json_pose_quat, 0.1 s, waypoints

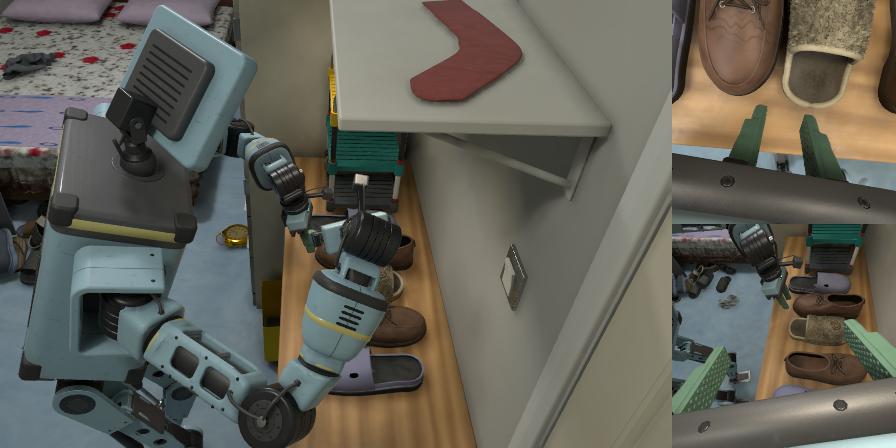R 444 -215 446, 5 81 -58, 99 3 12, 110. L 465 111 119, 30 -10 -95, -32 -95 0, 33. Base. Camera 181 -1005 1152, 23 73 -64, 96 -26 5
{"right": {"position": [0.444, -0.215, 0.446], "rotation": [0.290, -0.600, -0.656, -0.354], "gripper": 0.110}, "left": {"position": [0.465, 0.111, 0.119], "rotation": [0.027, 0.974, -0.160, 0.158], "gripper": 0.033}, "base": [0.000, 0.000, 0.000]}

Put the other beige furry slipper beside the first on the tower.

{"left": {"position": [0.458, 0.069, 0.116], "rotation": [0.023, 0.980, -0.131, 0.150], "gripper": 0.088}}
